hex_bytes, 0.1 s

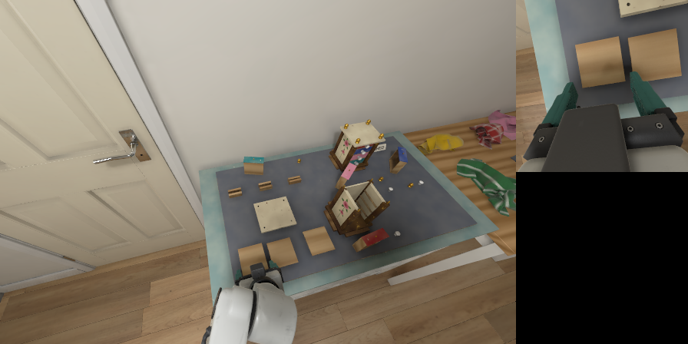R -5 619 117, -13 86 49, 97 0 26, 85. Base. Camera 680, 0 80 60, 100 0 0

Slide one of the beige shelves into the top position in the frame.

7CC7FF85980080080018E800800800
